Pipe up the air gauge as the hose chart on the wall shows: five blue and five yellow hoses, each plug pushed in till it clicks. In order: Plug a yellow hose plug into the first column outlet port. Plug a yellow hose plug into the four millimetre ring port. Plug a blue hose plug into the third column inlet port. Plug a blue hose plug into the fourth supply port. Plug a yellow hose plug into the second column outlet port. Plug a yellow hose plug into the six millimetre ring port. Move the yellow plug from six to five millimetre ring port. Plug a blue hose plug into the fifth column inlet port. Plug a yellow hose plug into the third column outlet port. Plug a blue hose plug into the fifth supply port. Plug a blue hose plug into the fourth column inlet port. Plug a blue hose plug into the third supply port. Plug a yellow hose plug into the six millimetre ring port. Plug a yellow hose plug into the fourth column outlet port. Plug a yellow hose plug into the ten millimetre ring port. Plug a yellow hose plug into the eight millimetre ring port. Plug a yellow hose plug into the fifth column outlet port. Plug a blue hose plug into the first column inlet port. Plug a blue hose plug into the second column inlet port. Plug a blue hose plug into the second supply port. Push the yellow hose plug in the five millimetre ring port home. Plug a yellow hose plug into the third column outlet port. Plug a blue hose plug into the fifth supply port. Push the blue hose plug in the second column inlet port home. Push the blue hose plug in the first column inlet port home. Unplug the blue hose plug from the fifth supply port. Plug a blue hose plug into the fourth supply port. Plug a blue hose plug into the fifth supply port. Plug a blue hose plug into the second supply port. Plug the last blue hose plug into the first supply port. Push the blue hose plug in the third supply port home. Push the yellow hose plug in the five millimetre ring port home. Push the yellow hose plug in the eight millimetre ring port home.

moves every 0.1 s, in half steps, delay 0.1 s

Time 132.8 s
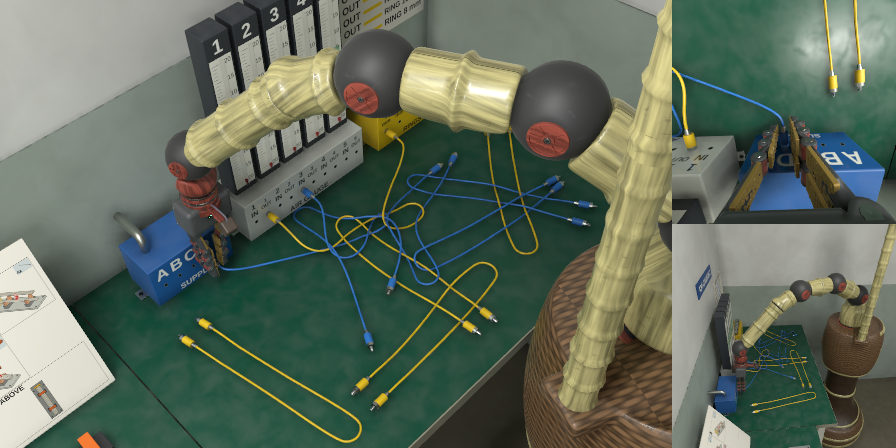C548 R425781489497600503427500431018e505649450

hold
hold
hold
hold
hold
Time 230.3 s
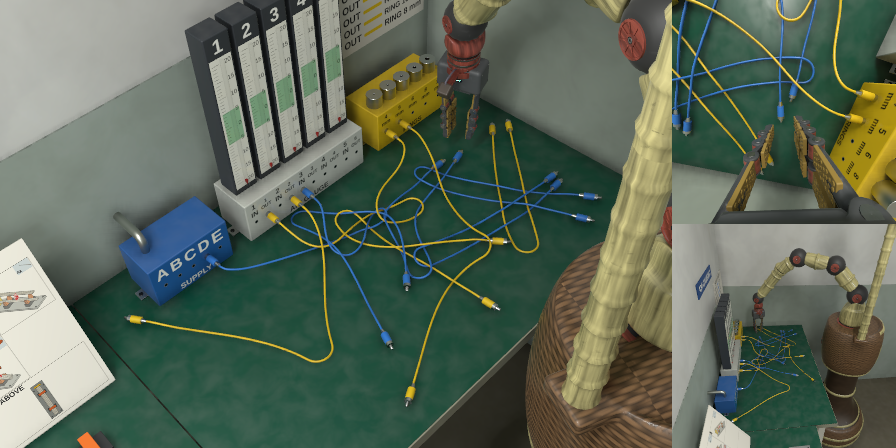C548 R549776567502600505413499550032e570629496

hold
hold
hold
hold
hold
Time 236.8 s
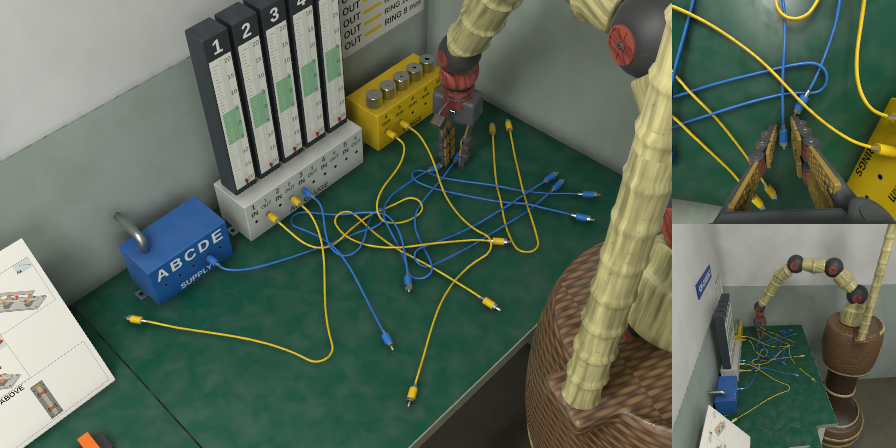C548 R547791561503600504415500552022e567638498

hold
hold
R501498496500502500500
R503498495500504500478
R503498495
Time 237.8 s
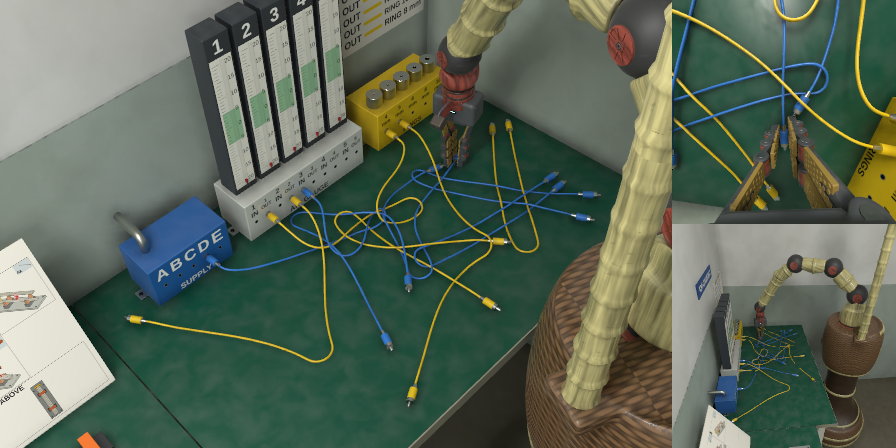C548 R547791560503600504416500554013e567637498

hold
hold
hold
hold
hold
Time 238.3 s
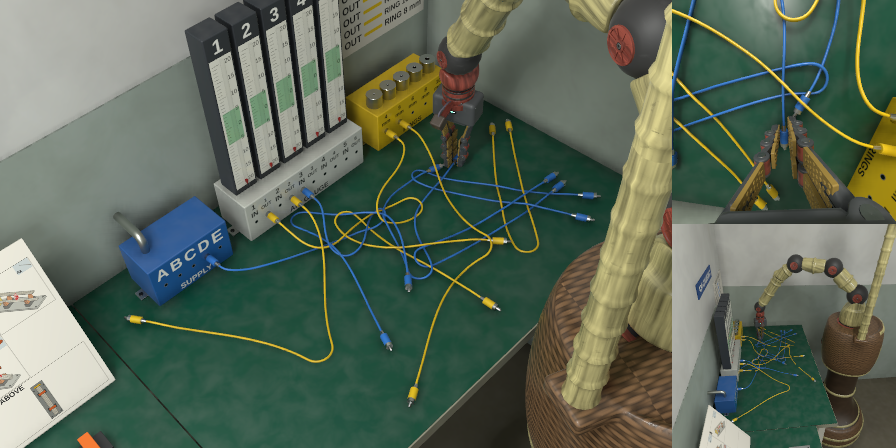C548 R547791561503600504416501554012e567637498

hold
hold
hold
R504478516
R505460538
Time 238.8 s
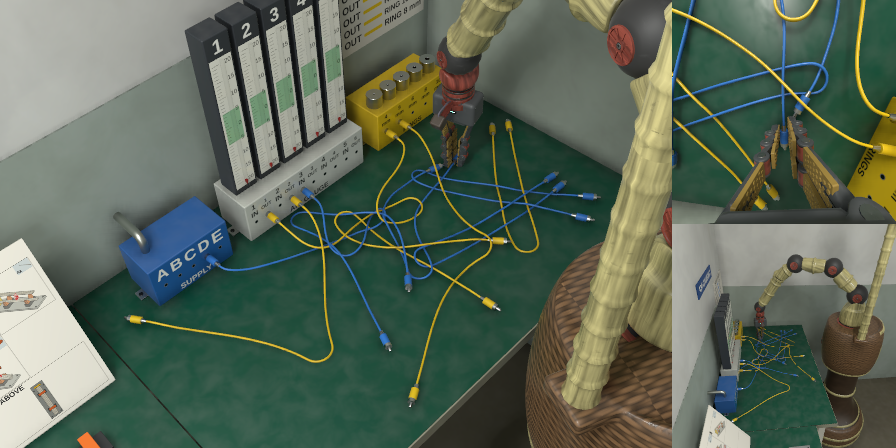C548 R547791561503600504416501554012e567637498

R510452569
R513456581
R509446563500496500500
R500434526502488500500
R480430487504476499500
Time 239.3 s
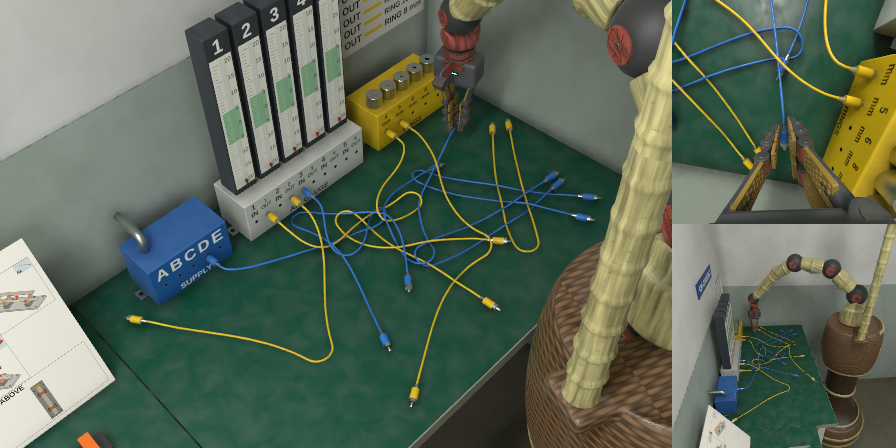C548 R549778577503600503414501552012e570637501

R460440457502462500500
R440462448500452498500
R430482447498448498500
R428496448498446498500
R428498449498444500500
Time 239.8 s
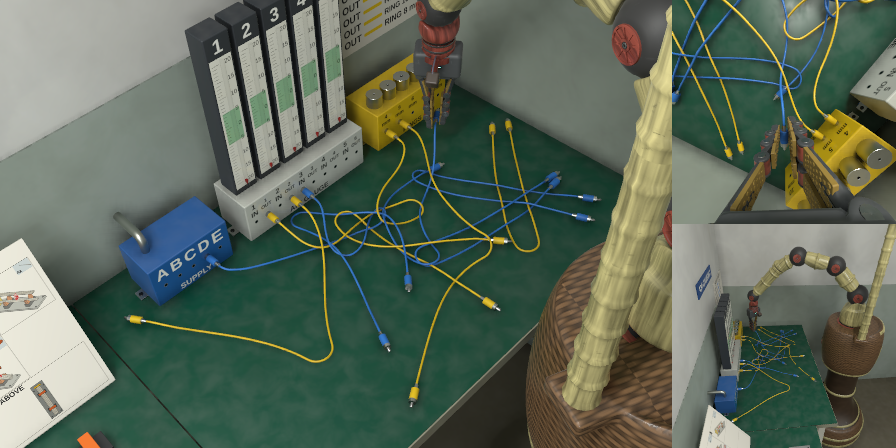C548 R535767566502600506401501514012e565626493

R430496449498444502500
R432494449498444502500
R432496449500444500500
R429500451500446500500
R425510454500448500500
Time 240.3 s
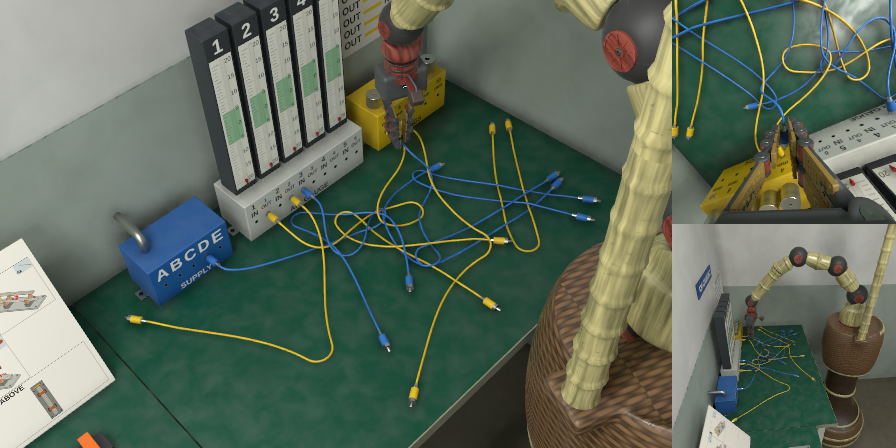C548 R515768553499600505408501462012e554623486

R426520460498452500500
R436538475498460502500
R452548493500472502500
R473548506500486502500
R485536510
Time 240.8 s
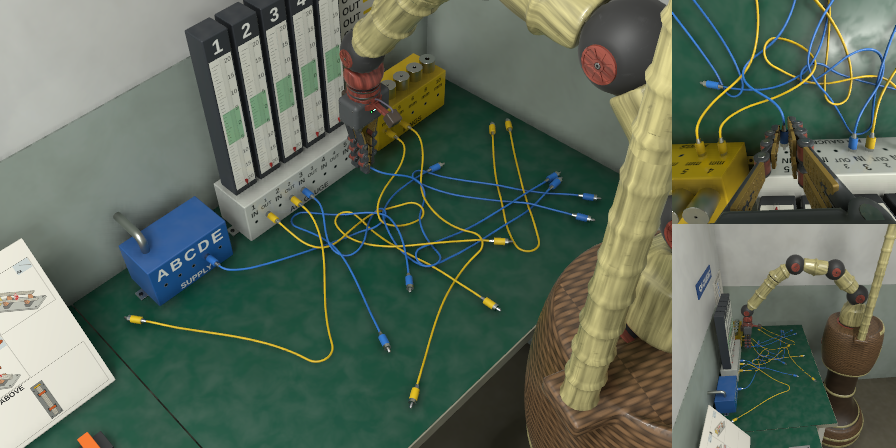C548 R497777547498600504427501431012e543631484

R497518505
hold
hold
hold
hold
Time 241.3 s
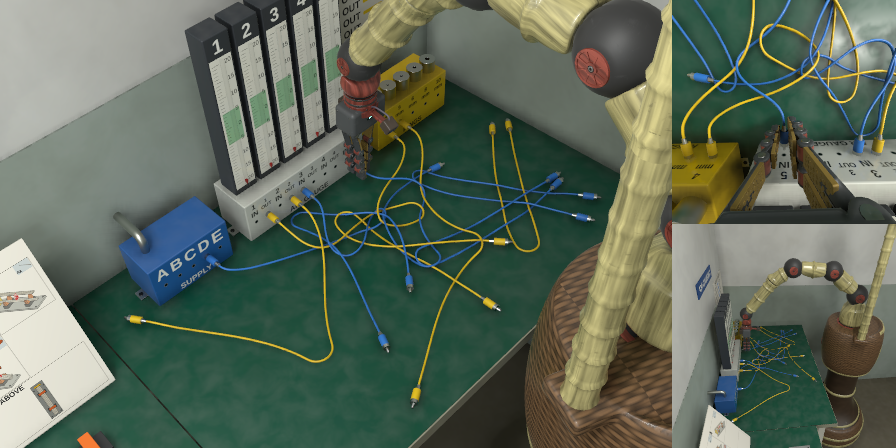C548 R496781548497600504427501431012e542636485

hold
hold
hold
hold
hold
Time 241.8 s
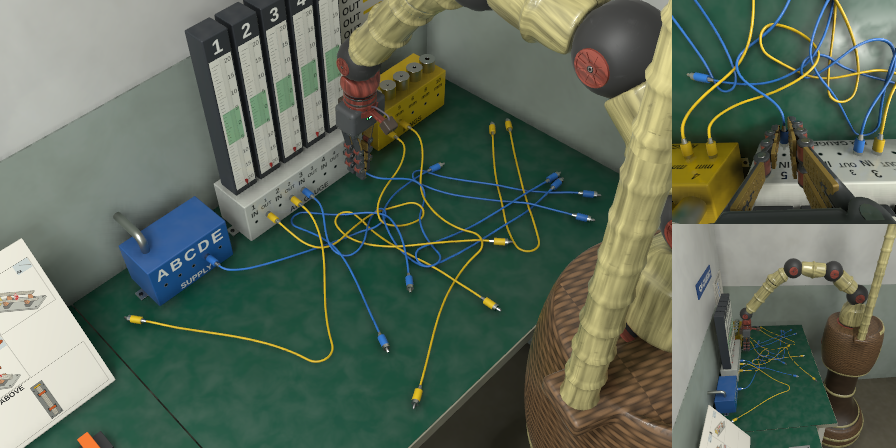C548 R496781548497600504427501431012e542637485

hold
R502496500
hold
hold
hold
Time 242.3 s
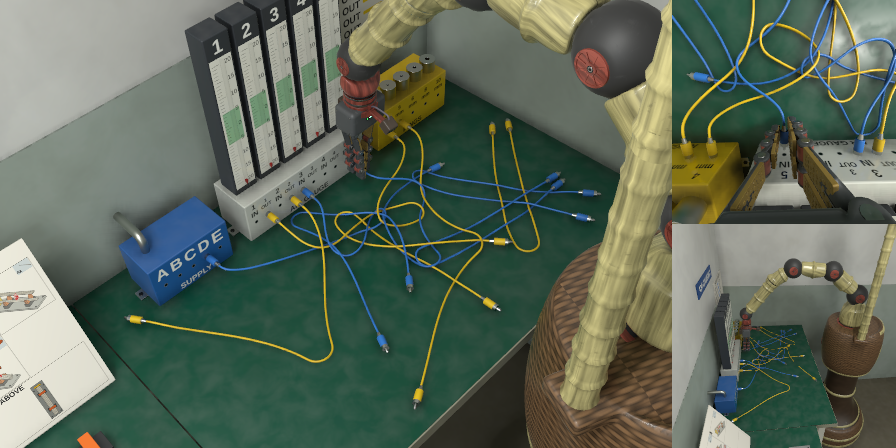C548 R496781548497600504427501431012e542637486

R501496504498498500500
R497494508
R493494511
R491496511500498502500
R490494512
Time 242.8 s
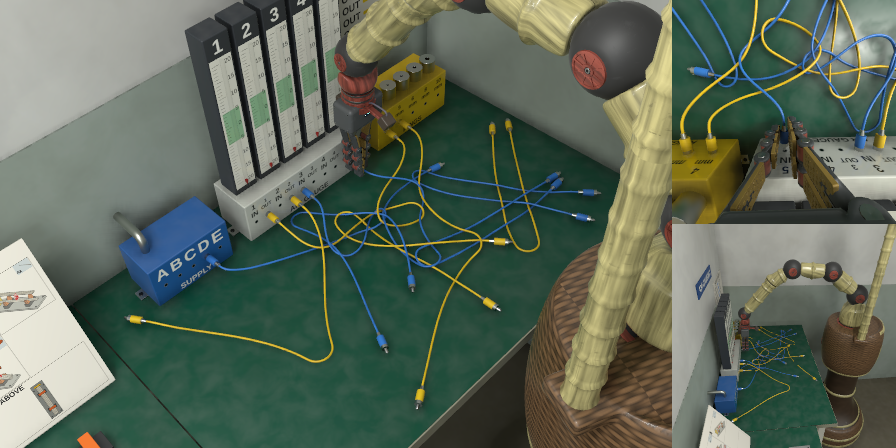C548 R495781550497600502428500430012e542638486

R488492514
R486492518
R485490520
R484490518
R488492516
